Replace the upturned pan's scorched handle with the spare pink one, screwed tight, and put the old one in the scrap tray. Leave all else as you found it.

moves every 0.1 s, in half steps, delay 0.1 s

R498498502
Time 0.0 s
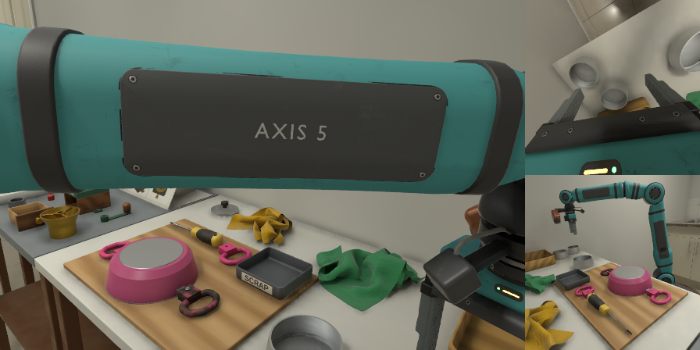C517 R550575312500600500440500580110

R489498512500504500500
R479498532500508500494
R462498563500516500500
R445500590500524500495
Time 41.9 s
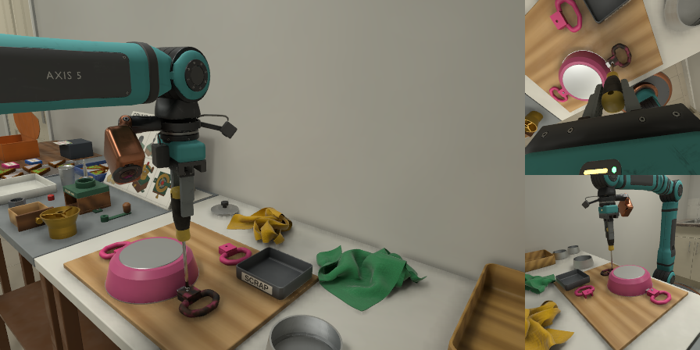C517 R465568399500600500554500416031

R498490500500594500500
R498494500500622500500
R500496500500630500500
R500498500502630500500
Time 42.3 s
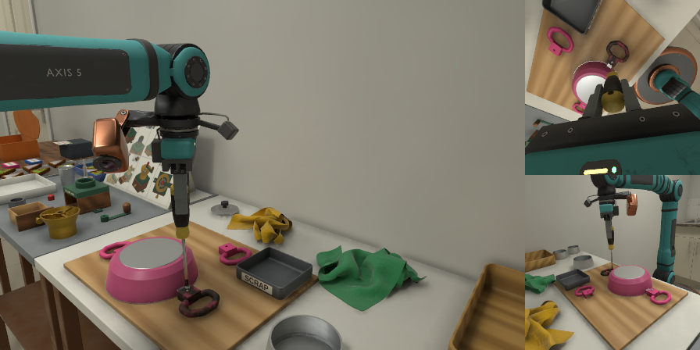C517 R465567399500600499502499400031

R500498500502632500500
R500498500502632500500
R500496498500632500500
R500496498500630500500
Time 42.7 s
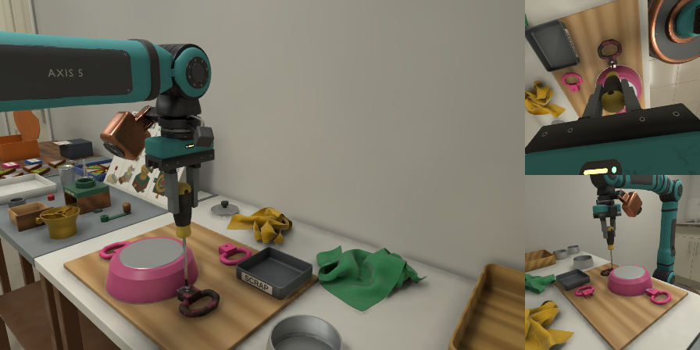C517 R465567399499600500428499431031

R500496498500630498500
R500498498500632498500
R500498498500632498500
R500498498500632500500
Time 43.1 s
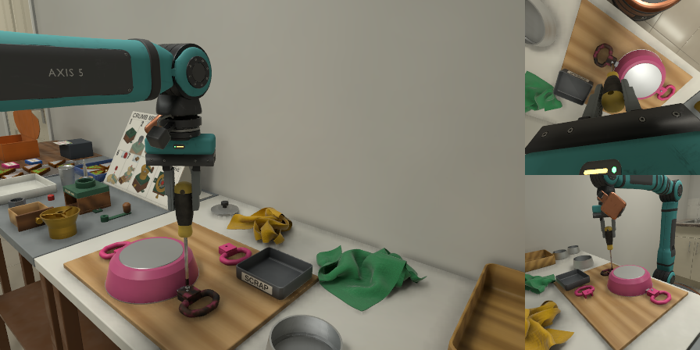C517 R465567399500600500400500505031

R498496498500632500500
R499496496500632500500
R499496496500632498500
R501498496500632498500
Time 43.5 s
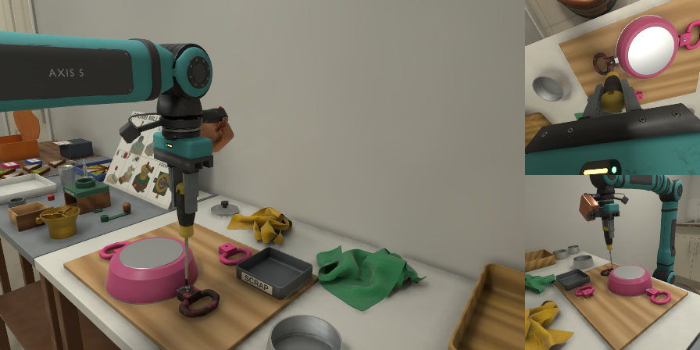C517 R465567399499600500436499577031

R499498496500632498500
R499498496500630500500
R499496496500630500500
R498498498498632500500
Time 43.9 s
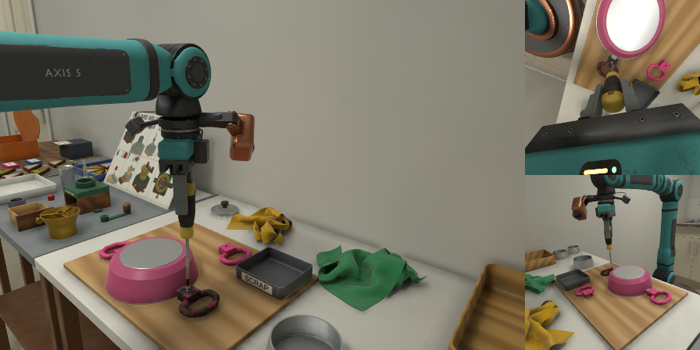C517 R466567399500600501512499599031

R498498498498632500500
R497498497500632500500
R497498497500624500500
R497504497500586500500
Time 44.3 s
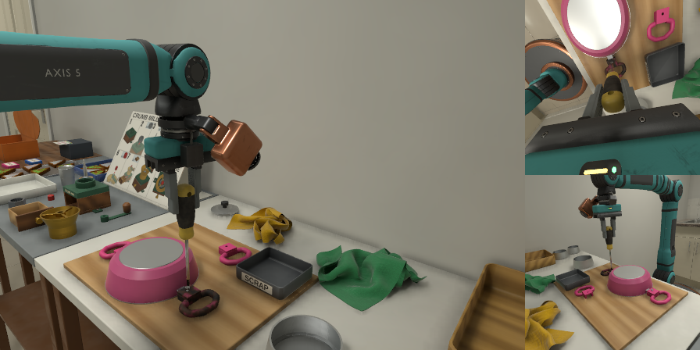C517 R465567399501600500581499559031

R498510498500542502500
hold
R500504498500502500500
hold
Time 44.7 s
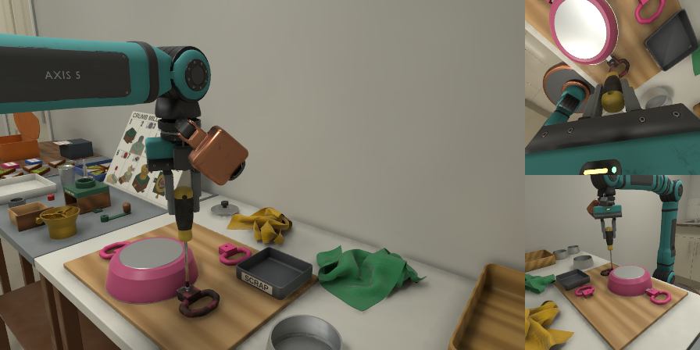C517 R465568398500600500594500534031

hold
hold
R500502498500454500500
R500502500500406500500
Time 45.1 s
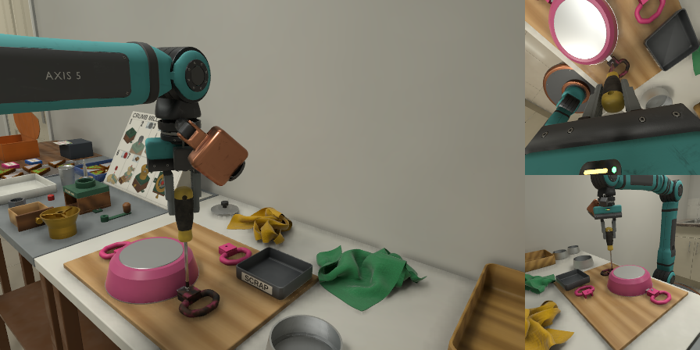C517 R465568399500600500594500535031

R500502500500372500500
R500502500500366498500
R498502498502364498500
R498502498502364500500
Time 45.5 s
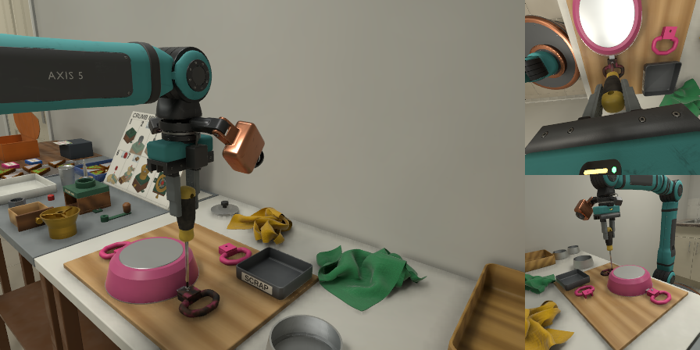C517 R465568399500600500546500589031

R500502500502364500500
R500502500500364500500
R498502500500364500500
R498502500502364500500
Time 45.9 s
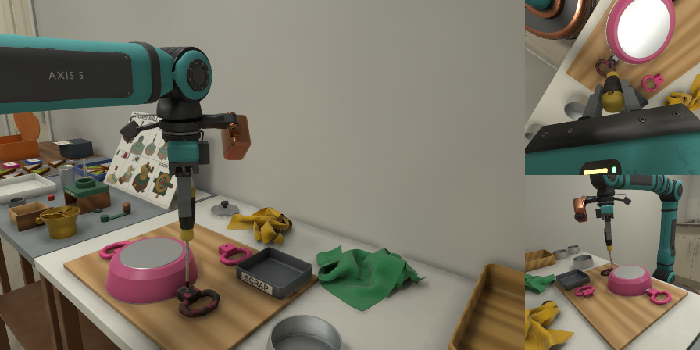C517 R466568399500600500465500594031

R498502500502364500500
R498502500502364500500
R498502500502364500500
R498502500502364500500
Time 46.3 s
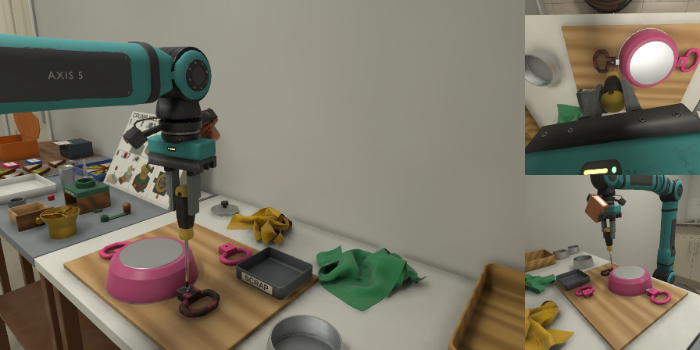C517 R465568399500600500407500537031

R498502500502366500500
R498502500500366500500
R496502499500364500500
R497502497500364500500
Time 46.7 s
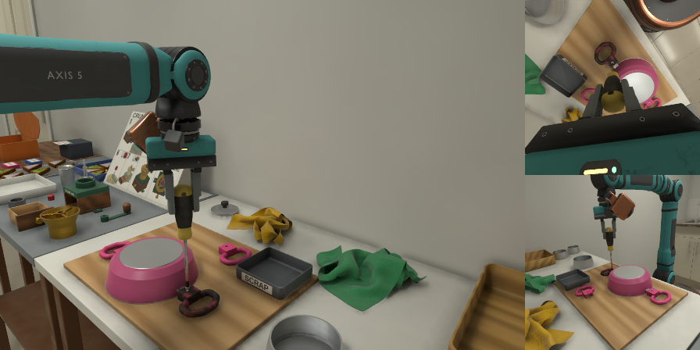C517 R465568399500600500410500457031

R498502498502364502500
R498502498500364502500
R498502498500364502500
R498502498500364500500
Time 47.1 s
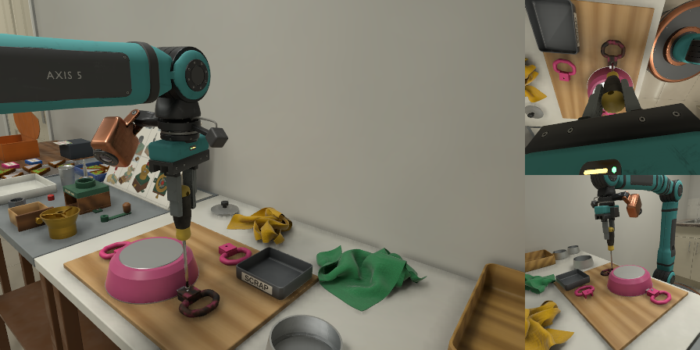C517 R465568399500600500471500404031

R499502496500364500500
R499500496500374500500
R498494498500418500500
R498490498500476500500
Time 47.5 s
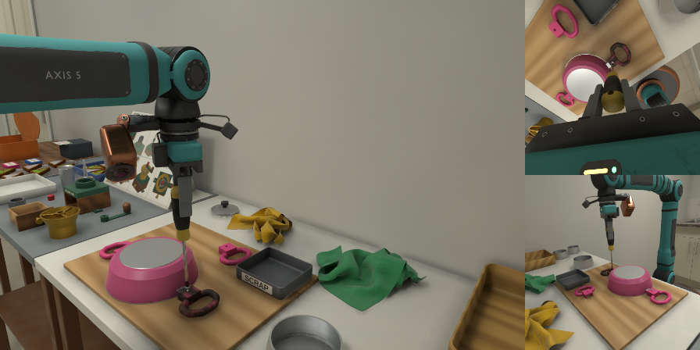C517 R465568399500600500549500413031

R498488500500544500500
R498490500500594500500
R498494500500622500500
R500496500500630500500
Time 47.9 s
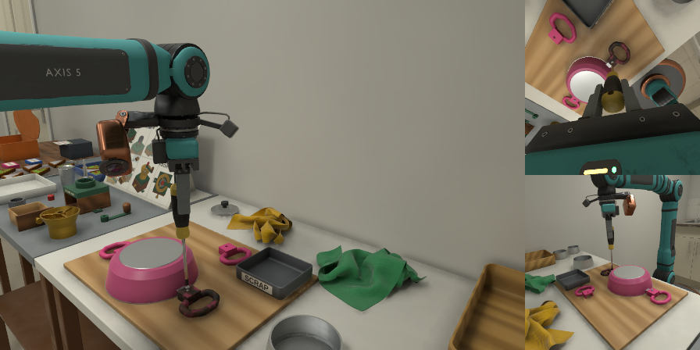C517 R465567399500600499522499402031

R500498500500630500500
R500498500502630500500
R500498498502632500500
R500496498502632500500
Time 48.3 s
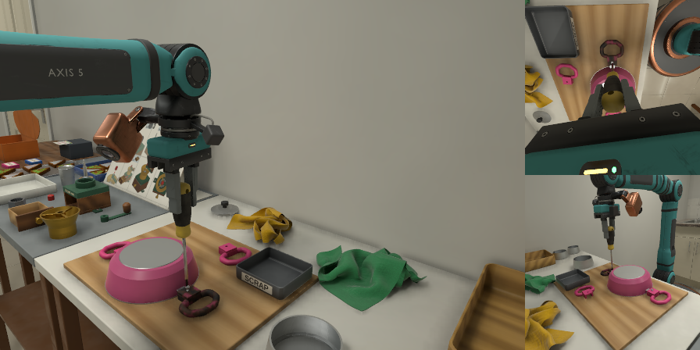C517 R465567399499600499444499417031

R500496498500632500500
R500496498500632500500
R500498498500632498500
R500498498500632498500
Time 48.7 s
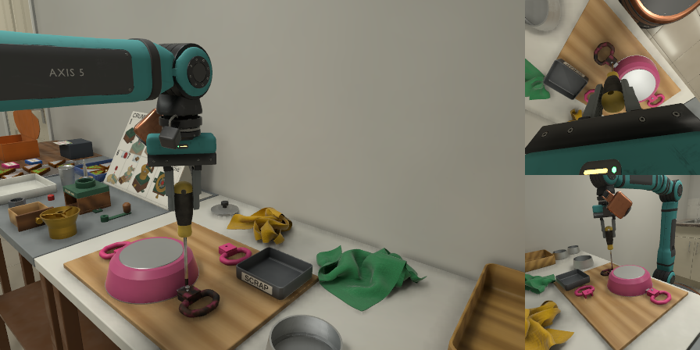C517 R465567399499600500401499485031

R498498498500630498500
R498496498500630500500
R499496496500632500500
R501496496500632500500
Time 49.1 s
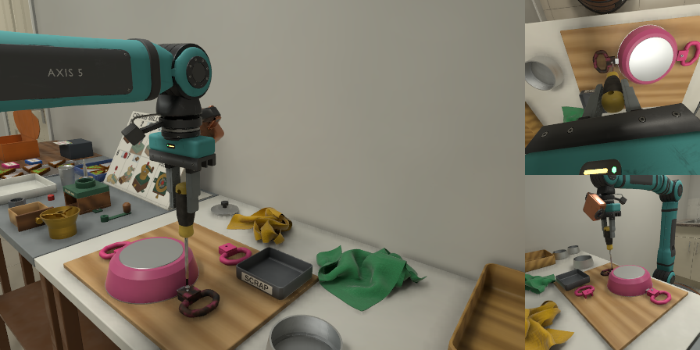C517 R465567399499600500421499562031

R501498496500632500500
R498498498500632500500
R498498498498632500500
R499496496498632500500
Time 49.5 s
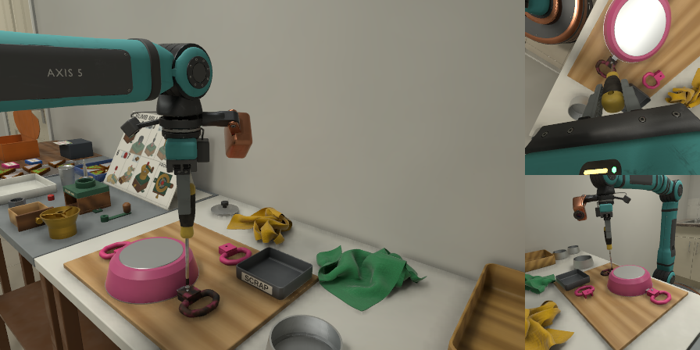C517 R466567399499600501492499600031

R499496496498632500500
R497496497500632500500
R497498497500632500500
R497500497500624500500
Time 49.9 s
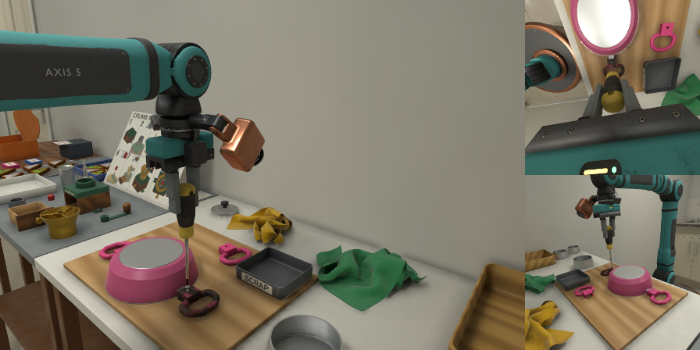C517 R465567399500600501567499574031

R498504498498586500500
R498510498
hold
hold
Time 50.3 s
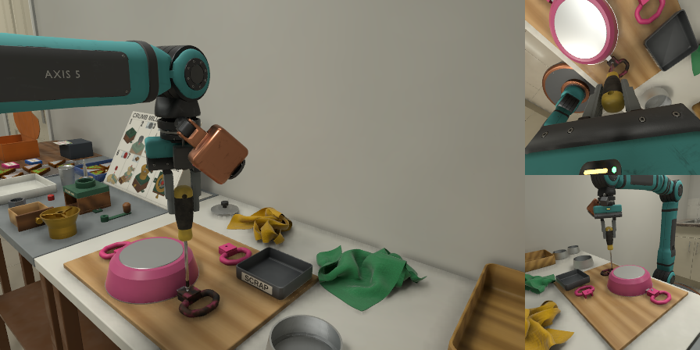C517 R465568399500600500594500534031

R500502498500500500500
hold
hold
R498502498500454500500
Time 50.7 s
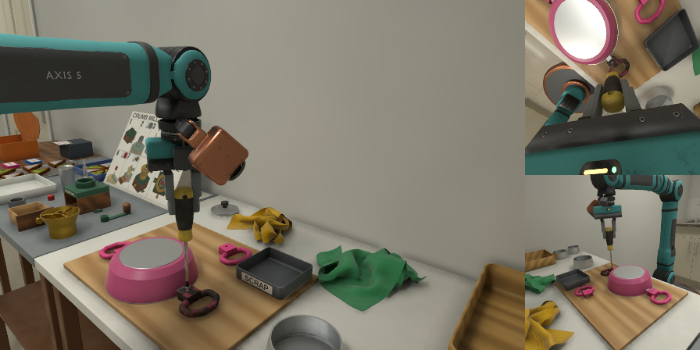C517 R465568399500600500594500534031

R500502498500408498500
R500502500500372498500
R500502500500366500500
R500502500500364500500
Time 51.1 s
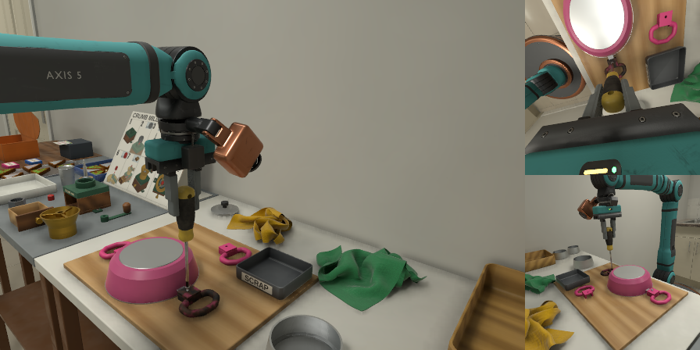C517 R465568399500600500563500578031

R500502500502364500500
R498502500502364500500
R498502500502364500500
R498502500502364500500
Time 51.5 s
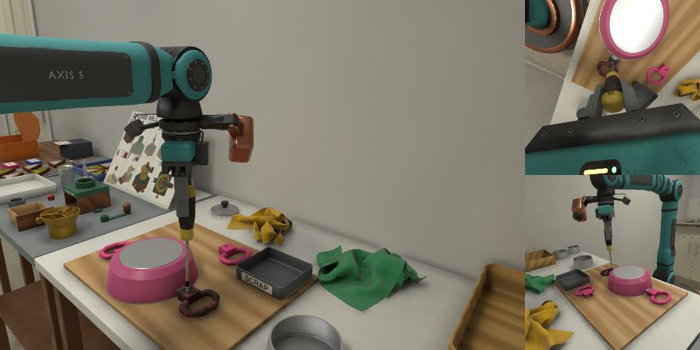C517 R465568399500600500485500599031

R498502500502364500500
R498502500502364500500
R498502500502364500500
R498502500502364500500
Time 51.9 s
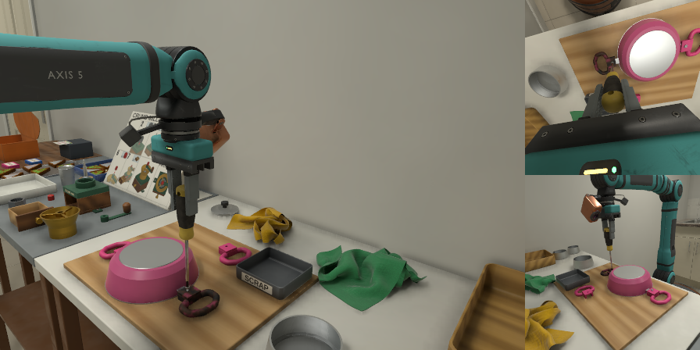C517 R465568399500600500417500555031

R498502500502366502500
R498502500502366502500
R498502498502364502500
R497502497502364500500
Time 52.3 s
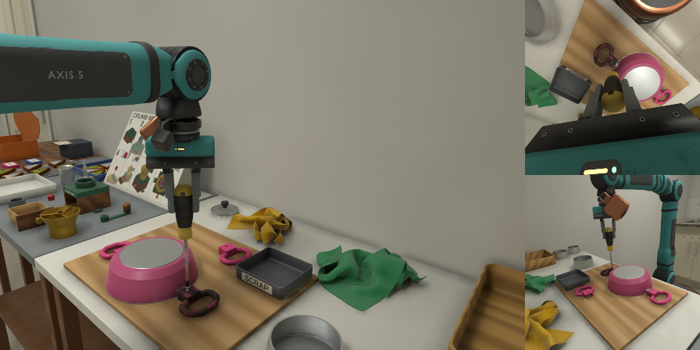C517 R465568399500600500403500476031

R497502497502364500500
R497502497500364500500
R498502498500364502500
R498502498500364500500
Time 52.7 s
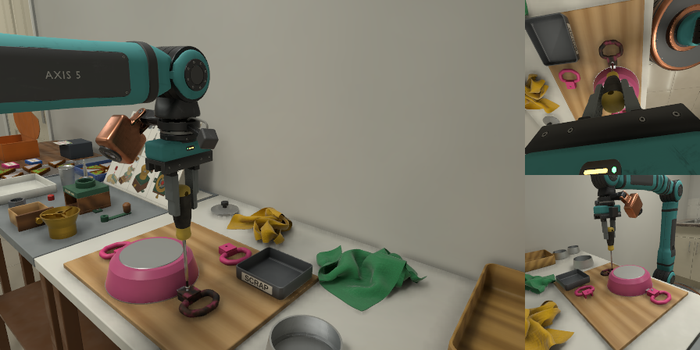C517 R465568399500600500452500412031

R498502498500364500500
R498502498500364500500
R498502498500372500500
R498502498500412500500
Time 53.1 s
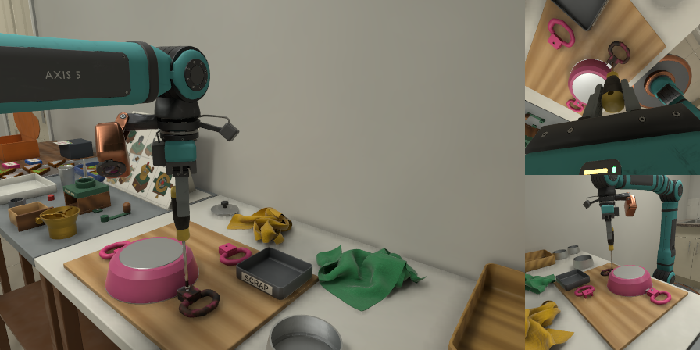C517 R465568399500600500533500406031

R498502498500456500500
R498502498500486500500
hold
hold
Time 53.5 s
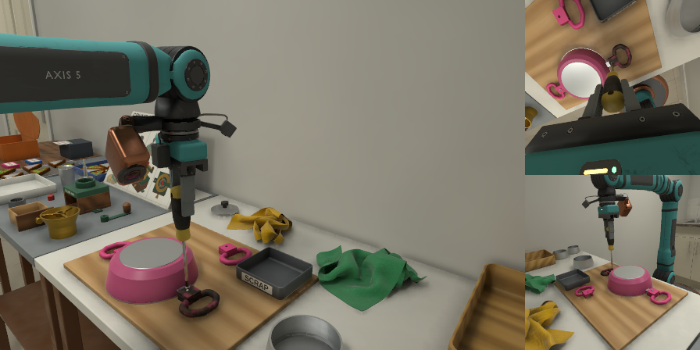C517 R465568399500600500558500419031

R498496498500506500500
R498486498500512500500
R498468498500516500500
R498452498500520500500
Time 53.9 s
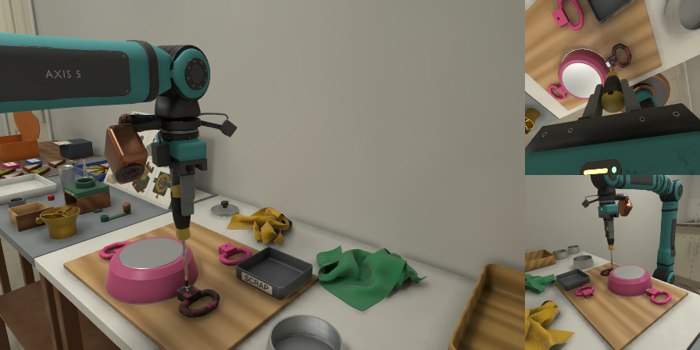C517 R465567399500600500555500416031

R498444500500544500500
R498444502500574500500
R495452513500598498500
R492462527500606498500
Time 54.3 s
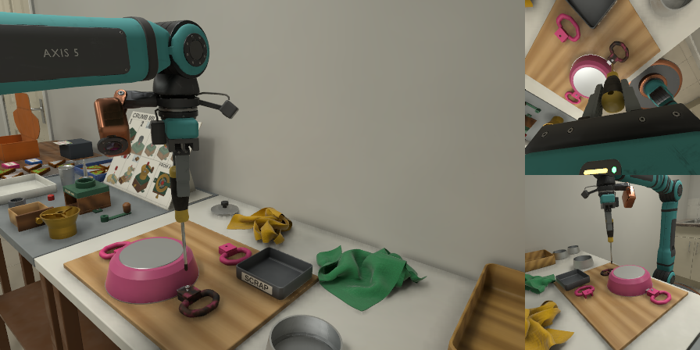C517 R465558399500600500526500403031

R488478546499608496500
R487490561499608496500
R483498570499608496500
R482498572499608494500
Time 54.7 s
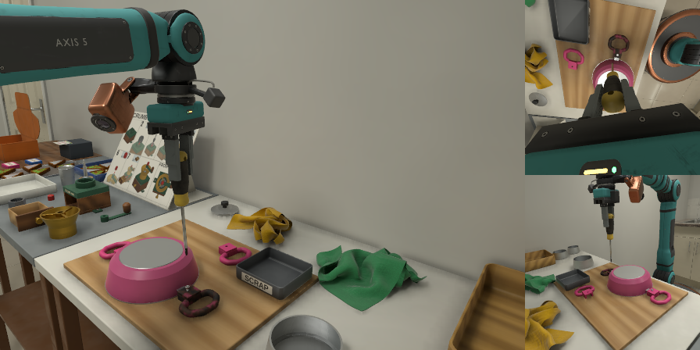C517 R463554408502600498460499408031

R483500570497608495500
R481498569497608495500
R481498569497608497500
R481498569495608497500
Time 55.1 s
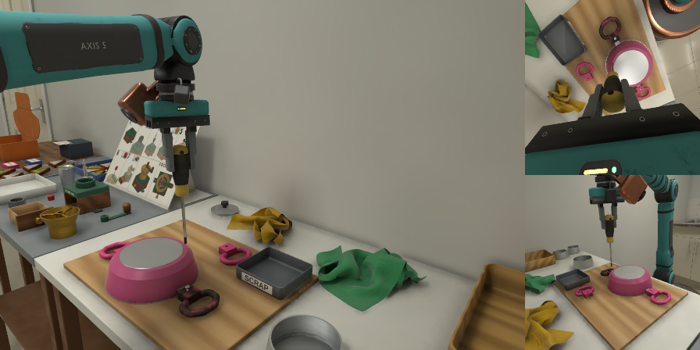C517 R460555421502600494411499454031

R481498569494610499500
R480500571494610501500
R478498571496610501500
R478498571496608501500
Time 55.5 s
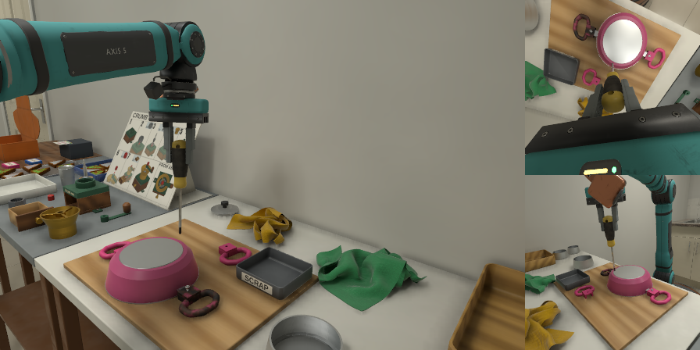C517 R456555434497599490402499520031

R478498571495608503500
R478498571495608503500
R480498573497608505500
R478498573497608505500
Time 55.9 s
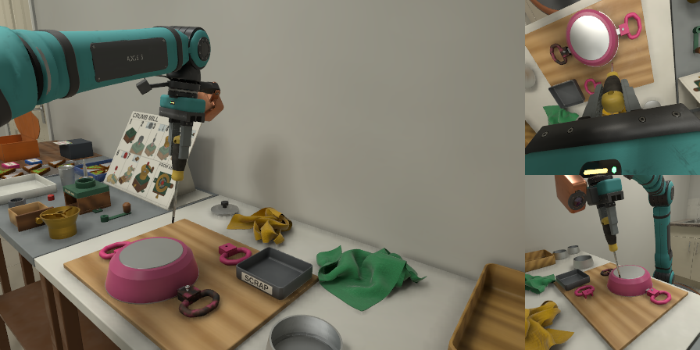C517 R452555448489599491436500577031

R479498575499608506500
R479500575499608506500
R481498576501608506500
R482504574501608506500
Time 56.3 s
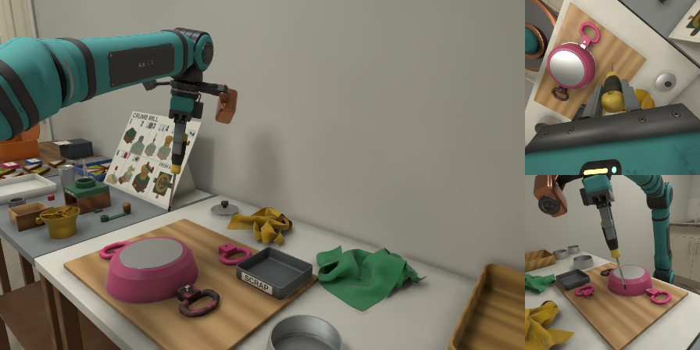C517 R449555462482598500498500600031

R482524564502598509500
R483550551504586509500
R486560534506564510500
R489552520505542507500
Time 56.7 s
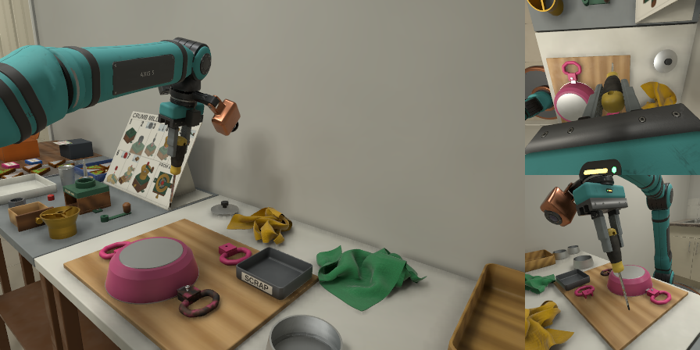C517 R445561473481597512554500584031

R494530509503522505500
R498512502
hold
hold
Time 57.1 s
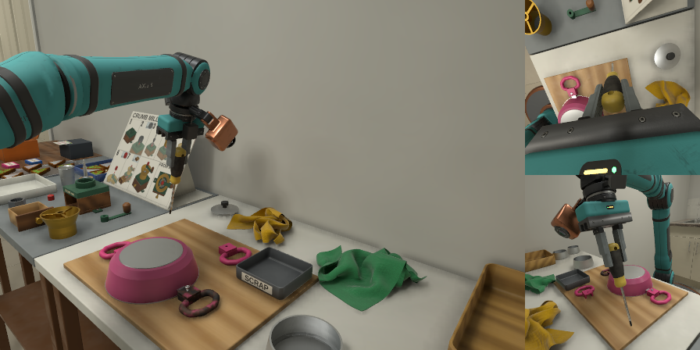C517 R444567475480597517565500576031

hold
R498514500500500498507
R498534500
R510546490498500498500
R529548472495500495500
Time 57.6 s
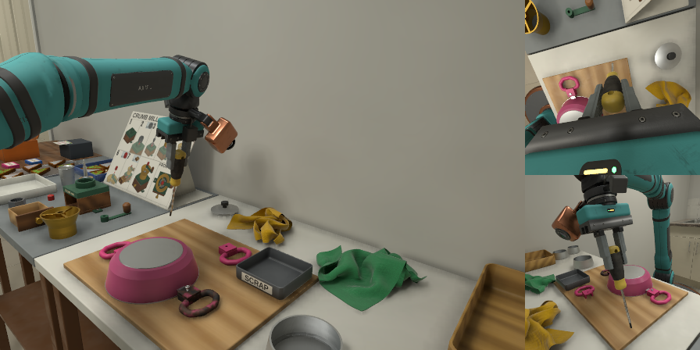C517 R444570476481597517565500576031

R554550450492500490500
R569556437489500485500
R574574434487500485500
R571586438485500484500
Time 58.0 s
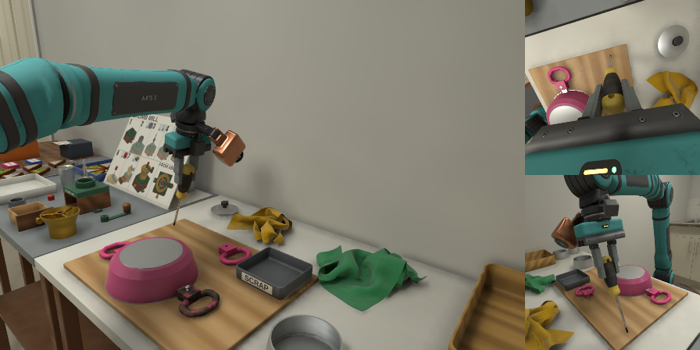C517 R452578469485598514565499576032

R564590440485500482500
R557594447485500482500
R544600456487500485500
R536600467488500487500
